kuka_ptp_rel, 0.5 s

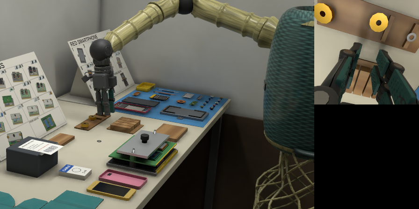R joints 106 23 60 88 114 70 -112, 786 -31 861, -13 3 -99, -22 -98 0, 28. Torso joints 594. Base. Camera 373 1862 1494, 11 -95 -30, -99 -13 7

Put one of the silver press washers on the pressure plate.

PTP_REL {A1 1.45, A2 4.57, A3 -3.27, A4 1.94, A5 -6.74, A6 -4.27, A7 -1.06}
SET_torso({t1 1.0})
